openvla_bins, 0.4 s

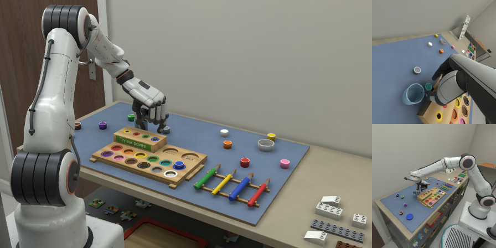R -126 12 1491, -1 92 40, 98 9 -19, 24, tips 22 35 177, 22 99 178, 9 62 106, -14 57 94, -30 55 84. Base. Camera 677, 1 -91 -41

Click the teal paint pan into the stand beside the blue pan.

128 141 134 128 128 128 45 128 128 128 128 128 128 128 128 128 128 128 128 128 128 128 128 128 128
